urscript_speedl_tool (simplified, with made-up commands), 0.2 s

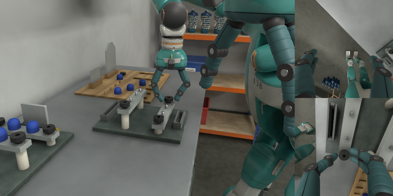R 71 264 696, 0 100 1, -100 0 4, 30, tips 0 -24 146, 12 23 147, -12 24 147. L 121 104 280, 0 100 0, -42 0 91, 126, tips 0 75 145, 12 -74 147, -12 -74 147. Base. Camera 1180, 1 36 93, 100 -2 0

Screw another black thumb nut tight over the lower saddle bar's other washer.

right: speedl(in_tool([-0.004, 0.000, 0.000, -0.01, 0.01, -2.06]), a=5)
right: rq_move(193)
right: set_thumb([0.000, 0.000, 0.000])
right: set_index([0.000, 0.000, 0.000])
right: set_middle([0.000, 0.000, 0.000])
left: speedl(in_tool([0.000, 0.000, 0.000, 0.00, 0.00, 0.00]), a=5)
left: rq_move(0)
left: set_thumb([0.000, 0.000, 0.000])
left: set_index([0.000, 0.000, 0.000])
left: set_middle([0.000, 0.000, 0.000])
set_base([0.000, 0.000, 0.00])
